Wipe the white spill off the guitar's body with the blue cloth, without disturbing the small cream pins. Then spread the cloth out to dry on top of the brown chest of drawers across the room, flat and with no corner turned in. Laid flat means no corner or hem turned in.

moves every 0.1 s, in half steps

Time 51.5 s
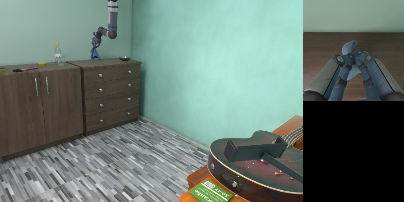C518 R339569932458577548589544508000t500496648i509500648m505510648r492502650e405528849

hold
hold
hold
hold
hold
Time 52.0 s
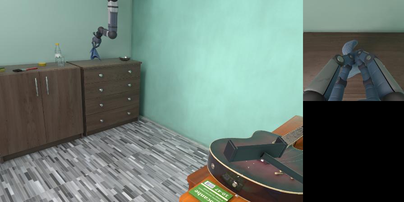C518 R339569932458577548589544508000t500496648i509500648m505510648r492502650e405528849

hold
hold
hold
hold
hold
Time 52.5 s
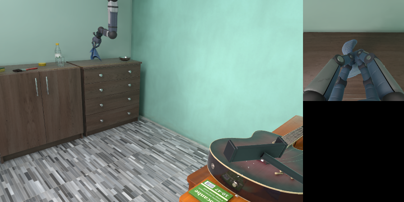C518 R339569932458577548589544508000t500496648i509500648m505510648r492502650e405528849

hold
hold
hold
hold
hold
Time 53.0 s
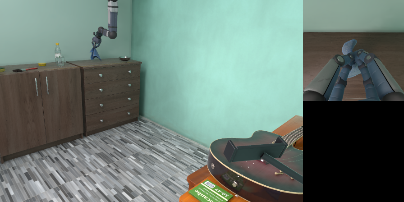C518 R339569932458577548589544508000t500496648i509500648m505510648r492502650e405528849

hold
hold
hold
R480520484
R462542469
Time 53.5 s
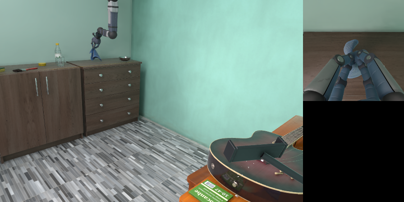C518 R336572930457577547589544508000t500496648i509500648m505510648r492502650e405528849

R457550461
R458548464
R456548463
R455548465
R455548465
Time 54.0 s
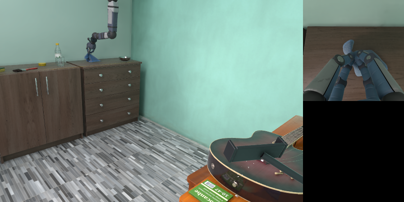C518 R325586920458577548589544508000t500496648i509500648m505510648r492502650e404528850

R453548466
R453548466
R452548468
R453548466
R455546467
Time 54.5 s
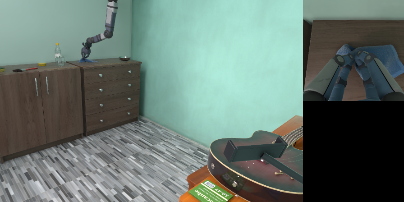C518 R312599911458577548589544508000t500496648i509500648m505510648r492502650e395527853

R459536473
R463526478
R464520481
R468518482
R480510491
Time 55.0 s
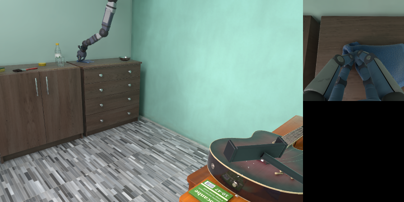C518 R302605905458577548589544508000t500496648i509500648m505510648r492502650e383525854

hold
hold
hold
R500500500
hold
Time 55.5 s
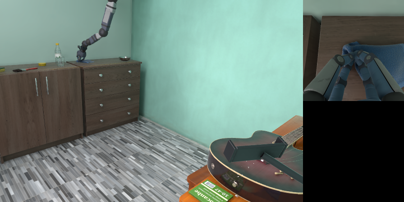C518 R302605905458577548589544508000t500496648i509500648m505510648r492502650e382525854

Rt500525482i463500471m496463471r538498468
R500498500t500494500i497500496m497497496r504498494
R500494500t500458505i543500504m497543504r460498503
R500494500t500432500i569500499m497562501r433499498
R500492500t500436496i564500497m496559499r435500497
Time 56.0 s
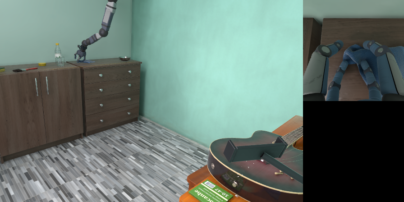C518 R301603906457576548589545508082t500444652i554500652m503542652r461501651e382525854

R503494497t500464493i538500494m496554491r446499492
R507496492m496545488r453499489
R508492494m497540487r459501488
R508486494i501500499m498533487r464500487
R505474498m499524490r477500491
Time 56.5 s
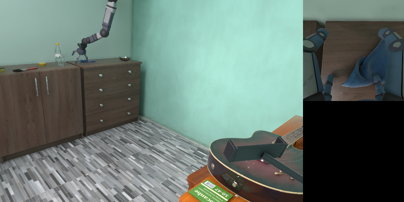C518 R302599905458577547589544508150t500422646i578500647m499595639r405500639e385525853

R502460501m499510495r507500503
R503454499m501488507r517500508
R513456498499498502500m502480510r517500508
R526462499500494500500m501480509r510500504
R537466498500492500500
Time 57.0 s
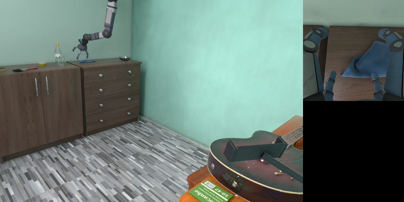C518 R306587904456577546589545510145t500421646i578500646m500582645r420500646e392527852

R537466496502492501500m500494502
R540466500502492501500
R539466499500490500500
R541468498500490500500
R539468497500492500500
